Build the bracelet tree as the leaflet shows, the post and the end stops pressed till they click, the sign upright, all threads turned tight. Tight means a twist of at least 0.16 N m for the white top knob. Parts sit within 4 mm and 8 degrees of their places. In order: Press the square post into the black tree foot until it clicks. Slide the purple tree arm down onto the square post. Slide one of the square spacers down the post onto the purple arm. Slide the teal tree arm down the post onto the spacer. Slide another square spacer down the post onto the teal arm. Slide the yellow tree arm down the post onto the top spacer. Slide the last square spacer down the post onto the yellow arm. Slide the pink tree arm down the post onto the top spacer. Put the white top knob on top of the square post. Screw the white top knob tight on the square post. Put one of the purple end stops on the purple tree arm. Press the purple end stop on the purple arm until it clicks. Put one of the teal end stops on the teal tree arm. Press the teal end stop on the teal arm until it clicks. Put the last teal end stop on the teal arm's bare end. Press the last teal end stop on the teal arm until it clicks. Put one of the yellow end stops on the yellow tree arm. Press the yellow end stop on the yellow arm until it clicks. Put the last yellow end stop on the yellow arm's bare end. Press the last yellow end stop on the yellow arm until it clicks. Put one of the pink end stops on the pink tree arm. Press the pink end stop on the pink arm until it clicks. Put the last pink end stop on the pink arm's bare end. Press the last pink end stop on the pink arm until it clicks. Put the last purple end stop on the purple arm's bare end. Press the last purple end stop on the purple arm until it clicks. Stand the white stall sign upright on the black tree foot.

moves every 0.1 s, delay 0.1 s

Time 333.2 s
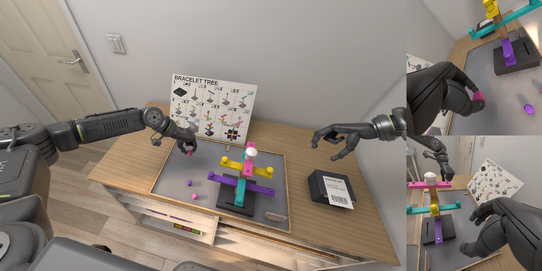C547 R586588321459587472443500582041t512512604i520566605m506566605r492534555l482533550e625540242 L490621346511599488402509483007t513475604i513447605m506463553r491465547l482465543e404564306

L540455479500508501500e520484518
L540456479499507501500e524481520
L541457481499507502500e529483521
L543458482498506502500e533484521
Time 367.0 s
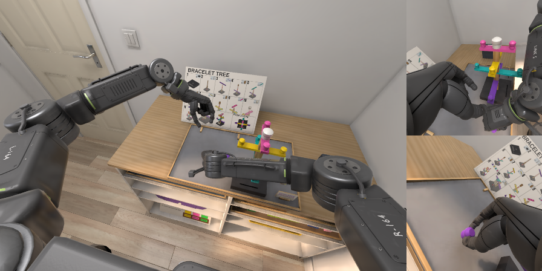C547 R504645342500600508481492598009t513523605i513551605m505538553r492536547l482535543e571575288 L501588350522586455410500457019t513482605i513439605m505463562r492466555l482467550e414558313

R526479439512468498500e560482478
R529481440511470498500
R533482441510472498500
R538483444509476499500
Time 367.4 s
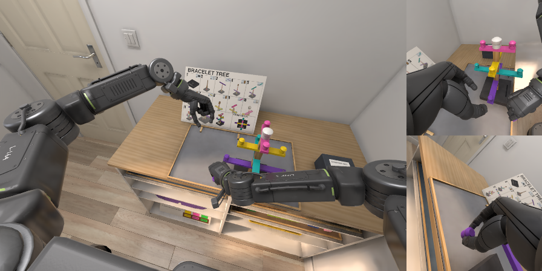C547 R513636322497597523445479581009t513523605i513551605m505538553r492536547l482535543e596568279 L501588350522586455410500457019t513482605i513439605m505463562r492466555l482467550e414558314

R542484447508479500500e555483453
R547486451507484500500e553482446
R550487455505488500500
R553489460503493501500
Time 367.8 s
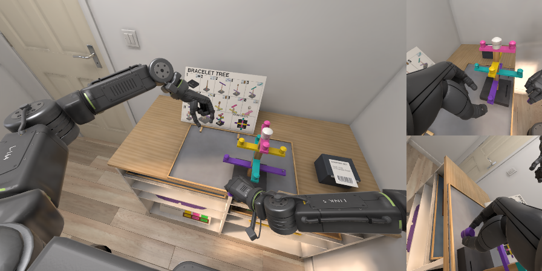C547 R528632306492595531430473566009t513523605i513550605m505538553r492536547l482535543e614563262 L501588350522587455410500457019t513482605i513439605m505463562r492466555l482467550e413558314

R556489464502497501500
R558490469500502502500
R561490474498507502500
R563490483496514503500e516484425
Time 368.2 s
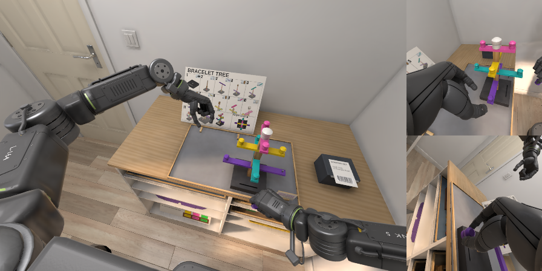C547 R544628296491594533430470565009t513523605i513550605m505538553r492536547l482535543e624559244 L501588350521587455410500457019t513482605i513439605m505463562r492466555l482467550e413558314

R564490493494520503500e508487435
R561490512491527503500
R555490530489533503500
R542491547487538503500t500512496i501490497
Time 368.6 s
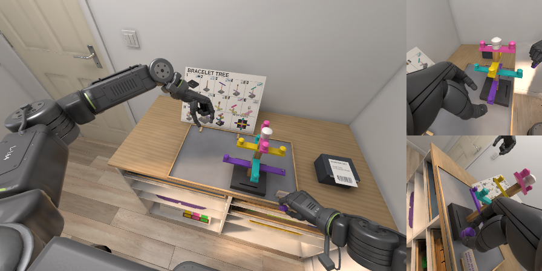C547 R567625298495596526452475584009t513523605i513550605m505538553r492536547l482535543e628553221 L501588351521587455410500457019t513482605i513439605m505463562r492466555l482467550e413558315

R530492558486541503500
R519493563485542503500e489493571
R511493564486542502500
R505495558487537501500
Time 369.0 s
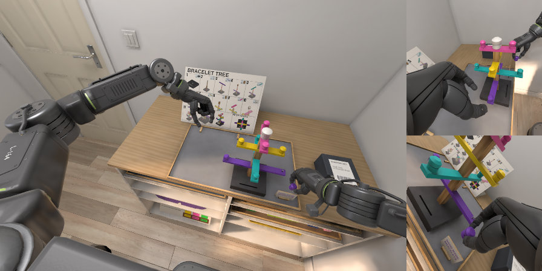C547 R576623316499599510497490599008t513524604i513551606m505538553r492536547l482535543e626551239 L501588351521587455410500457019t513482605i513439605m505463562r492466555l482467550e413558314

R502498550490531501500
R498504534493521500500
R496508520496513500500
R496508508
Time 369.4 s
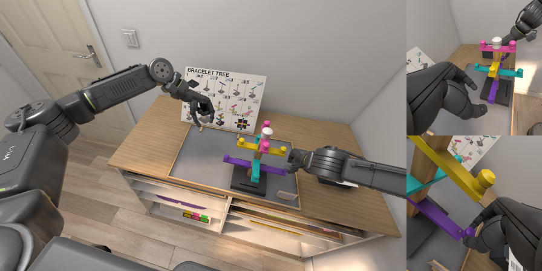C547 R576623329499600501524500597008t513524604i513551606m505538553r492536547l482535543e621550253 L501588350521587455410500457019t513482605i513439605m505463562r492466555l482467550e414558313

hold
hold
hold
hold
hold
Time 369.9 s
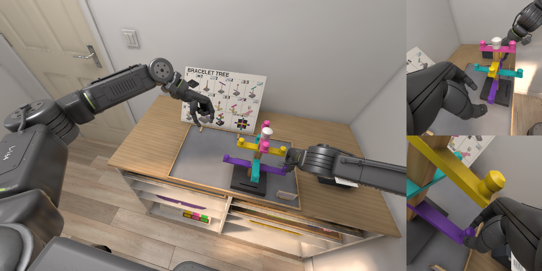C547 R576625330500600500527500596008t513524604i513551606m505538553r492536547l482535543e619551257 L501588350521587455410500457019t513482605i513439605m505463562r492466555l482467550e413558314

hold
R499499500
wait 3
R500500499
R499501499502500500500
R499502498503500500500
R499503498504500500500
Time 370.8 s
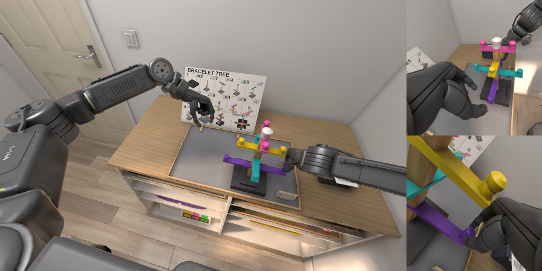C547 R575625331500600501527499596008t513524604i513551606m505538553r492536547l482535543e619552258 L501588350521587455410500457019t513482605i513439605m505463562r492466555l482467550e413558314

R499504498504500500500
R499505498
R500506499
R500505499
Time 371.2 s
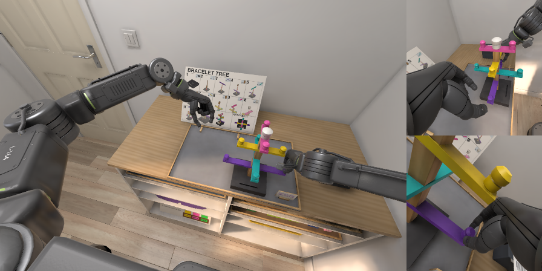C547 R575627331500600505527496596008t513524604i513551606m505538553r492536547l482535543e619553257 L501588350521587455410500457019t513482605i513439605m505463562r492466555l482467550e413558314

R500504499e498501503
Re498500503
R500501499
hold
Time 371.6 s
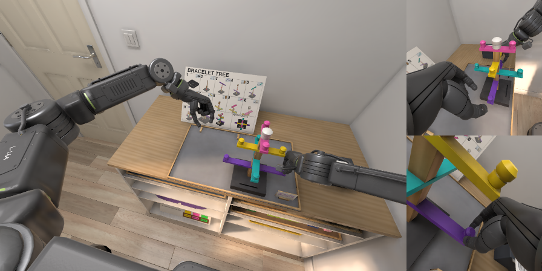C547 R575628331500600505527495596008t513524604i513552606m505538553r492536547l482535543e619554257 L501588350521587455410500457019t513482605i513439605m505463562r492466555l482467550e413558314

hold
hold
Rt501505499i501494498
R499498499t500501500i500499500
R500497499t500499500i500501500
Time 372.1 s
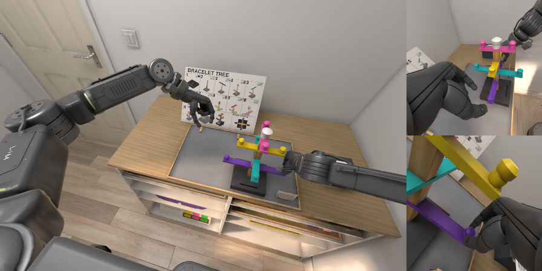C547 R575628331500600505527496596008t513524604i513552606m505538553r492536547l482535543e619554257 L501588350521587455410500457019t513482605i513439605m505463562r492466555l482467550e413558314

R500495498t500499500i500502500
R501493498t500498500i500502500
R501492498t500497500i500503500
R501492498t500505500i501492499m500499509r500498509l501498507
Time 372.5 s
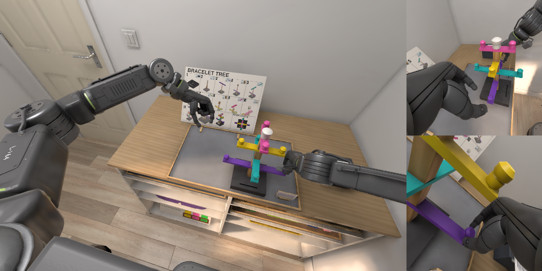C547 R575627330500600505527496596011t513522604i513554606m505538553r492536547l482535543e619554257 L501588350521587455410500457019t513482605i513439605m505463562r492466555l482467550e413558314

R501492498i501492499
R500493498i501492499
Rt500504500i500495500l500500502
Rt500504500i500496500
